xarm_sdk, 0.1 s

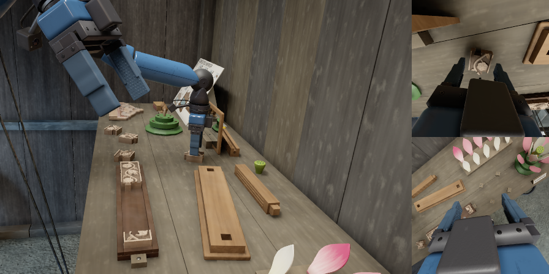R 439 -279 329, 56 -10 -82, -17 -98 0, 94. L 536 317 43, -1 1 -100, -11 -99 -1, 68. Base. Camera 543 -712 423, 2 95 -31, 100 0 8
right.set_servo_cartesian([438.8, -279.4, 329.3, -179.9, -34.8, -10.1])
right.set_gripper_position(850)
left.set_servo_cartesian([536.3, 317.2, 42.9, -179.7, 0.4, -6.2])
left.set_gripper_position(613)
base.move(0.0, 0.0, 0.0)

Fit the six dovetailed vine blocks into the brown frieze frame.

right.set_servo_cartesian([439.1, -279.3, 329.3, -180.0, -34.8, -10.0])
left.set_servo_cartesian([536.6, 317.3, 25.7, -179.7, 0.3, -6.2])
base.move(-0.1, 0.1, 0.0)
